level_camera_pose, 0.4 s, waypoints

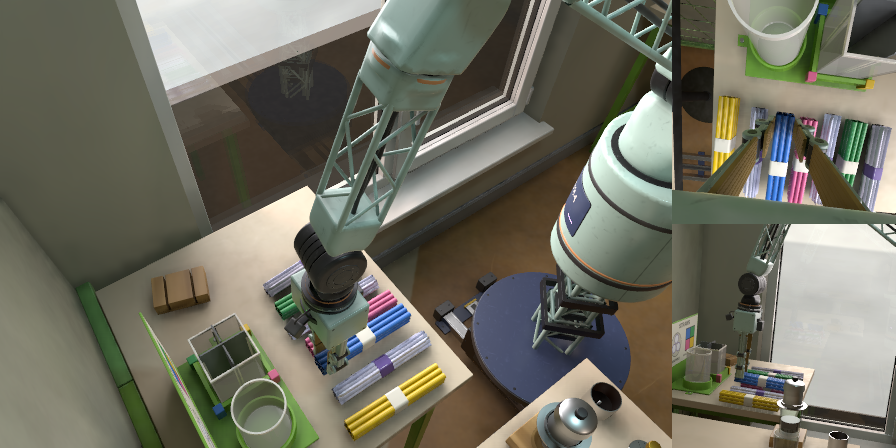R -27 956 422, -3 100 -2, -55 0 83, 36. Base. Camera 1802, -1 79 62, 100 1 0
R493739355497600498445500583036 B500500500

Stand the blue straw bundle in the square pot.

R492708356461590479443494582031
